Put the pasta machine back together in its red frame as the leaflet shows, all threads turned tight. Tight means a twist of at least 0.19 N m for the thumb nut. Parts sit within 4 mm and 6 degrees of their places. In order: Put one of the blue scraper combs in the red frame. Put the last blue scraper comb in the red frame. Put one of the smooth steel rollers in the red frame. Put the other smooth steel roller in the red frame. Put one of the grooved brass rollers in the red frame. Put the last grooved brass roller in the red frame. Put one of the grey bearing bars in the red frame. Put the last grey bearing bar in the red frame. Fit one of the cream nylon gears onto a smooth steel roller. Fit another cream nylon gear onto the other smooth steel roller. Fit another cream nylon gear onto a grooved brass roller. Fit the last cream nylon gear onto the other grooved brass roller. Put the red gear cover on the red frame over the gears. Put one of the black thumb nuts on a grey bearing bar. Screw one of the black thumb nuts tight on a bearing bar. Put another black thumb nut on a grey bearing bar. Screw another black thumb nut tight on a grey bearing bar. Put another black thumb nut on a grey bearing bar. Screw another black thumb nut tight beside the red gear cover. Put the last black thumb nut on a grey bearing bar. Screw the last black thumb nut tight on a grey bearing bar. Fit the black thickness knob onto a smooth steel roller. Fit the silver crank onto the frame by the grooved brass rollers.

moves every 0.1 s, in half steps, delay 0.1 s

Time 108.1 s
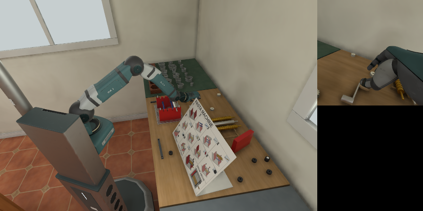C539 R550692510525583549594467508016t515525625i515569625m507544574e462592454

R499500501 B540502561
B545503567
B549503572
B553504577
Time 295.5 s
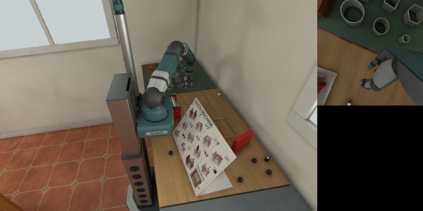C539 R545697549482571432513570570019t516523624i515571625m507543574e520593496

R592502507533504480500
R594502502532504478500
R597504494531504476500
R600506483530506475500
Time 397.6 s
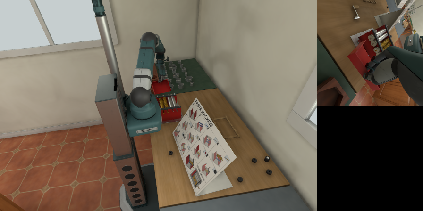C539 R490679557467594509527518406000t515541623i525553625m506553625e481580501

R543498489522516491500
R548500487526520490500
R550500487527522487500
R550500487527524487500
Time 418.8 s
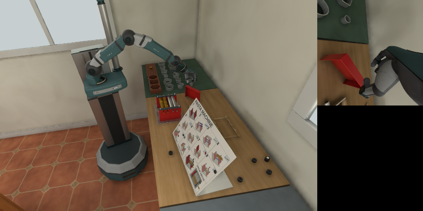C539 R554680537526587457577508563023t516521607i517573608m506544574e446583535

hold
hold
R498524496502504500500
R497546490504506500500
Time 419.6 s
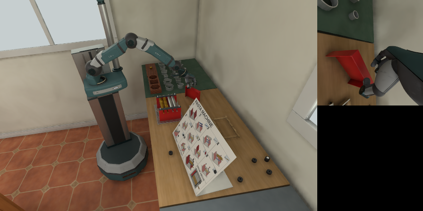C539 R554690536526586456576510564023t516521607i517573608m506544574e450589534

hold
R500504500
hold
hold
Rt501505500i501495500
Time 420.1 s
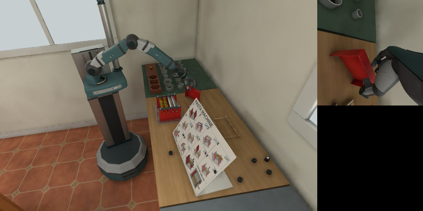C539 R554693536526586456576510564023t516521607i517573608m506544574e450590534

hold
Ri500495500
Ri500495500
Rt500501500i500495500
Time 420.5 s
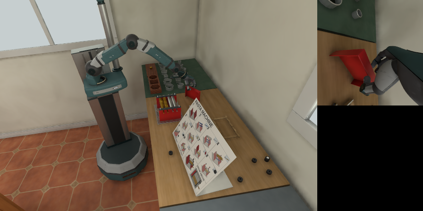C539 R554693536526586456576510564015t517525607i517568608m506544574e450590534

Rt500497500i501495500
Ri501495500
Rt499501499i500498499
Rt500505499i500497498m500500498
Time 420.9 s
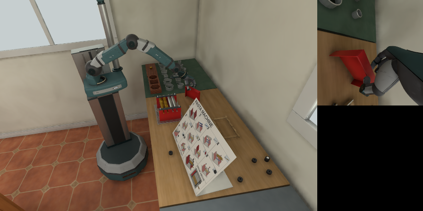C539 R554693536526586456576510564015t517523607i518563608m506544574e450590534

Rt500509498i501495497m500500497
Ri501494497m500500497
Rt501508497i502492496m500500497
R500492500i502491496m500500497
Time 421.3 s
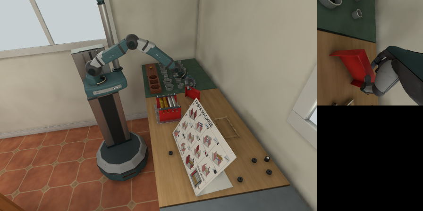C539 R554693536526586456576510564011t517528606i518563608m506544571e450590534

R502478502t501507498m500500497
R502464502t500506498i501491496m500500497
R502454502
R502462502i501490495m500500497
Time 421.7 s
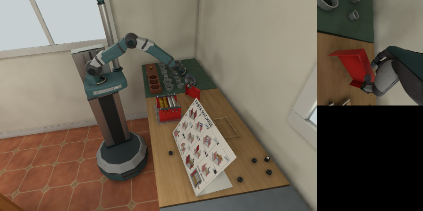C539 R554688536526586456576510564010t518529606i518564608m506544567e449588534

R502480502
R500496500m500500497
hold
hold
R477484510i502491495m500501499
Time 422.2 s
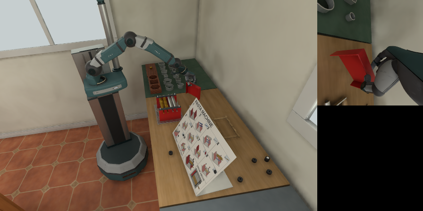C539 R555684536526586456576510564010t518529607i518564608m506544564e448586534

R452470523500498502500
R429456533500496502500
R417450536500494502500
R411448539502494502500
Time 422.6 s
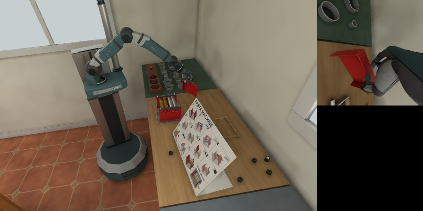C539 R546679540526586457575510566010t518529606i518564608m506545563e442577536

R410446541502494502500
R408446543500492502500
R410444541500492502500
R408444543500490502500
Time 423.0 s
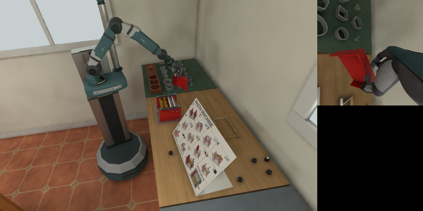C539 R525666550529587459570510570010t518529606i518564608m506545563e422559538

R410446543500490504500
R410446543502490504500
R412448541502490504500
R419452536502490502500
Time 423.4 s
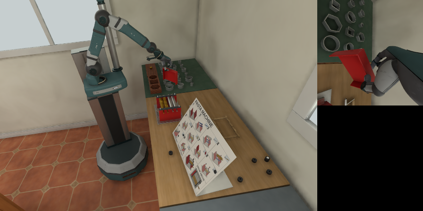C539 R509656557530587462566510575010t518529606i518564608m506545563e409552538

R433460531500492502500
R460476520500494502500
hold
hold
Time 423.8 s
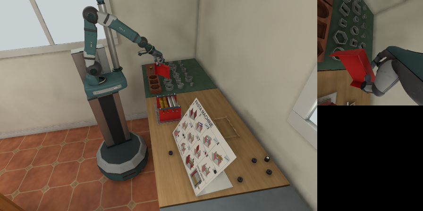C539 R495648563532588464561510579010t518529606i518564608m506545563e395547536

hold
hold
hold
R500498502
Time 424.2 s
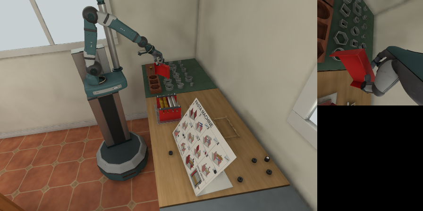C539 R495649563532588464561510579010t518529606i518564608m506545563e395547537

hold
hold
hold
B503500497
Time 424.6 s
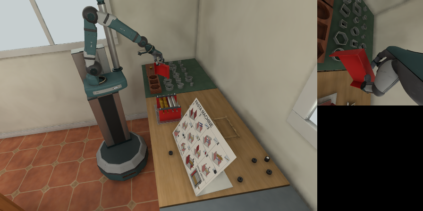C539 R495648563532588464561510579010t518529606i518564608m506545563e395547537

B512500487
B525499473
B538499459
R501500492 B548498448
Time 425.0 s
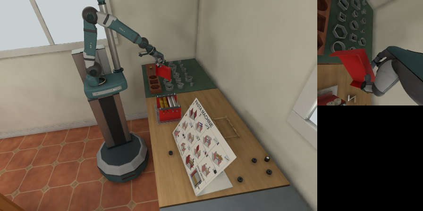C539 R499648551530588462565510575010t518529606i518564608m506545563e396547531

B557497438
B562496432
B565496431
B565496431
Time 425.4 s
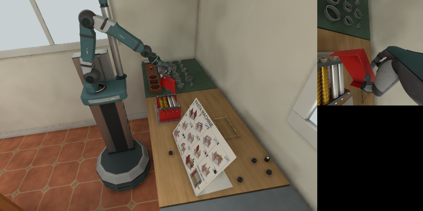C539 R505649503522588458578510562010t518529606i518564608m506545563e400547505

B561496435
B554497442
B545498453
B535498464
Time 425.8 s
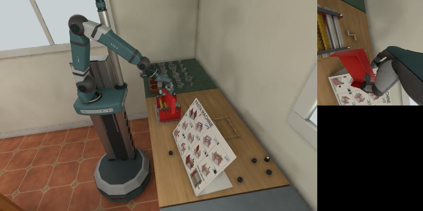C539 R502649455514588455588510547010t518529606i518564608m506545563e400547475

B522499476
R499498503 B509499492
R500498507 B503499504
B504499512
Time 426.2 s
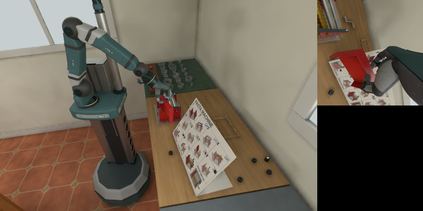C539 R499648441512588454590510542010t518529606i518564608m506545563e398547463

B509500520
B513500528
R500500500 B516500536
Rt499505498i501490495 B519500544
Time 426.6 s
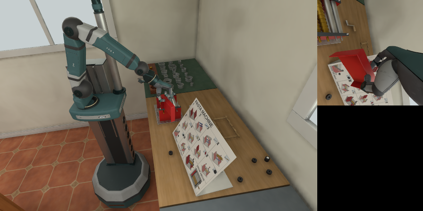C539 R502648444515588455587510547010t518529606i518564608m506545563e399547461

R501498502 B523501552
R500498500 B526501559
B529501564
B532502570
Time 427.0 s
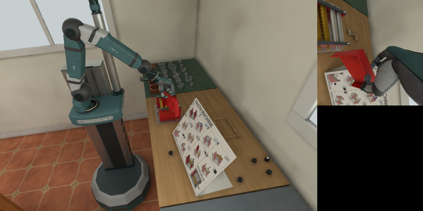C539 R506648454521588457579510560010t518529607i518564608m506545563e401547455

R501500502500500500500 B534502576
R500500500 B535502580
B537503583
B539503586
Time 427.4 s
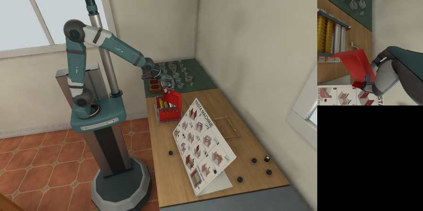C539 R509648467530588463565510576010t518529607i518564608m506545563e407547446

B539503587
B539503588
B540504589
B541504588
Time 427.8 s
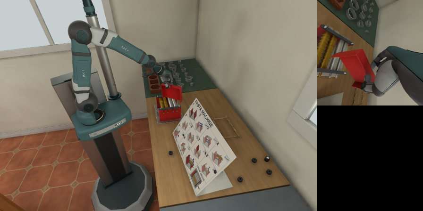C539 R509648484538588472544510589010t518529607i518564608m506545563e415547438

R500500500 B540504586
B539504583
B537503580
B535503575
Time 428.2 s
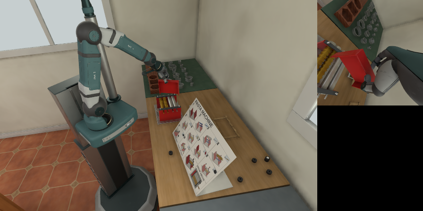C539 R505648500544588482520510598010t518529607i518564608m506545563e426547432

B534503572
B532503567
R500498500 B529502561
B526502555
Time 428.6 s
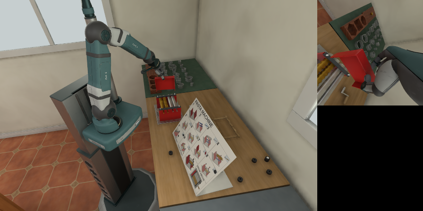C539 R499648512547588492499510600010t518529607i518564608m506545563e436547429

B523502549
B520502542
R500500500 B517501535
B513501527
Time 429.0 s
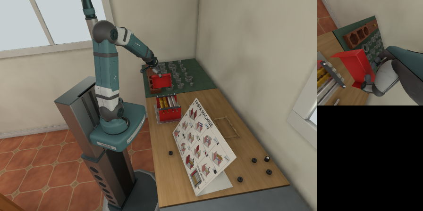C539 R493648519548588498485510598010t518529607i518564608m506545563e443547428

B509501521
R499498499 B506501513
hold
R501500499
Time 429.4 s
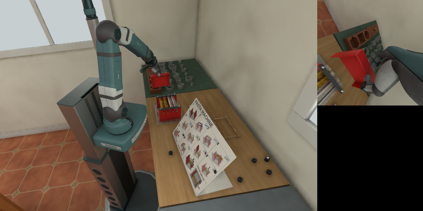C539 R492648521548588501480510598010t518529607i518564608m506545563e446547428

hold
hold
hold
R500502500 B500500500
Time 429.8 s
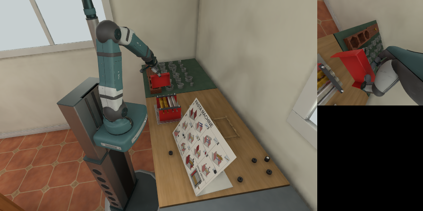C539 R492649521548588501480510598010t518529607i518564608m506545563e446547428

R504516507
R512532517
R519552526500502500500
R522568532
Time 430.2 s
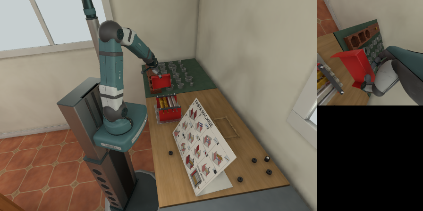C539 R494655524548588500481510598010t518529607i518564608m506545563e449549434

R524580533
R522590532
R515592522501500499500
R507590510
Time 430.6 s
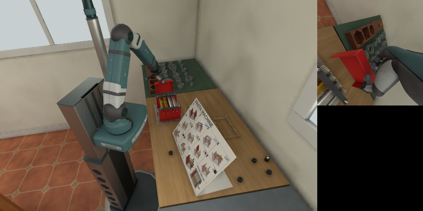C539 R498671530548588500482511598010t518529607i518564608m506545563e455555446

R501576501
R499558499501498499500
R499532499
hold
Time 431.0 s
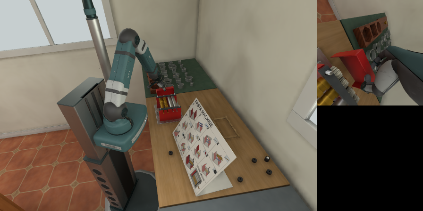C539 R499686531549587500481510598010t518529607i518564608m506545563e460563456

R499500499
hold
R500500497
R498498484499502501500
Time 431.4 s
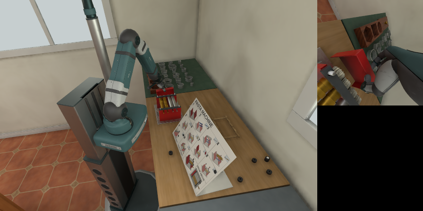C539 R499686531549587500481510598010t518529607i518564608m506545563e460564457

R498498468
R499498458499502499500t498505497i502490494
R500502459
R499506469
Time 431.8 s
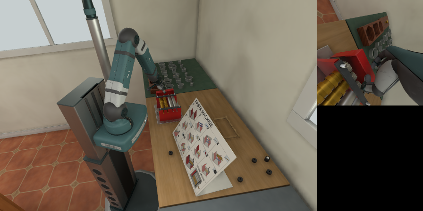C539 R498686524549587499482511598010t517529607i518564608m506545563e460562455

R501508482
R501510490500500500500
R501512496
R501508499500500500500
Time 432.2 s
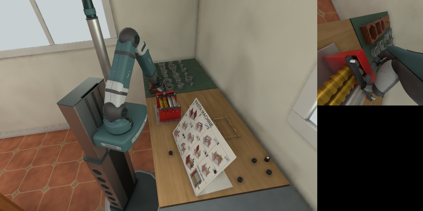C539 R498688521549587499483511598010t517529607i518564608m506545563e461562454

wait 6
R501500499
hold
hold
hold
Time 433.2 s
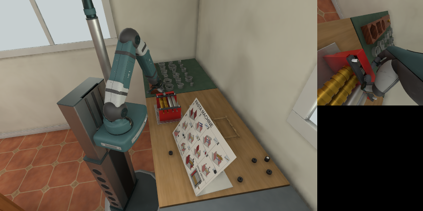C539 R499689521549587499483511598010t517529607i518564608m506545563e461562455

R499500499
R499502499
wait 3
Rt499504498i502492496
Rt500501500i501497499
Rt500499500i500501500
Rt499496500i499503500
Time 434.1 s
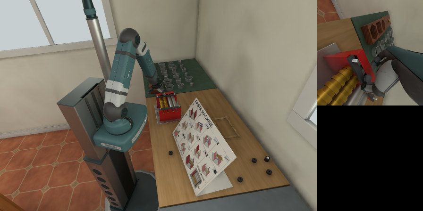C539 R499689521549587499483511598010t517529606i518564608m506545563e461562455

R501502499t499494500i499505500
Rt500492501i499507499m500499505
R500500500t500493501m500498507
Rt501495500i500502499m500498508
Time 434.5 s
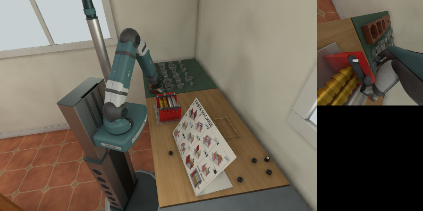C539 R499689521549587498483511598018t516524606i517569608m506544564e461562455

Rt501497500m500500506
Rm500501504
hold
Rt501500500m500500502
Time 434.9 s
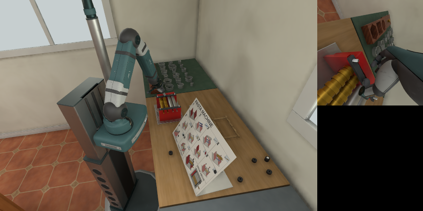C539 R499689521549587499483511598024t517519606i517571607m506543573e461562455

Rt501501500m500500501
hold
Rt500502500
hold
Rt500502500
R500498500
R500486500t500501500
R500468503t500501500
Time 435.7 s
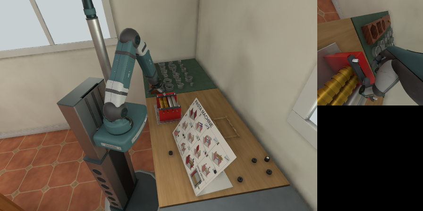C539 R499689521549587498483511598021t517521606i517571607m506544574e461562454

R500450503
R497440500
R491440489
R488450481
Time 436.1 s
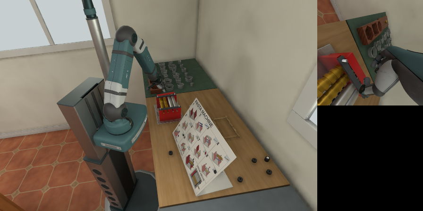C539 R498680521549587499483511598020t517522606i517571607m506544574e458557449

R492470485
hold
hold
hold
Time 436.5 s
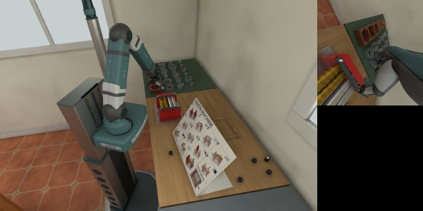C539 R497673518549587499483511598020t517522606i517571607m506544574e455553443

hold
R499500499t500498504i499504506
Rt501490513i498514515
Rt501478517i498526516
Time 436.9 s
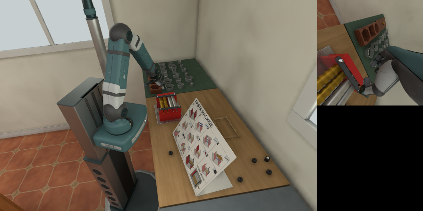C539 R497673518549587499483511598021t517522607i517572609m506544574e455553443

Rt500470512i500528509
Rt500476505
Rt498487500i501508499
Rt498495499
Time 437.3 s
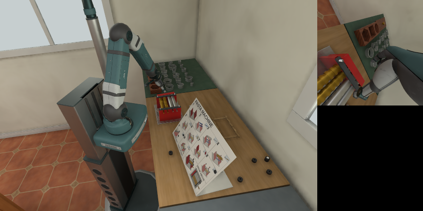C539 R497673518549587499483511598066t517493624i515604624m506544574e455553443

hold
B499500500
B492500500
B480500500
B465500500
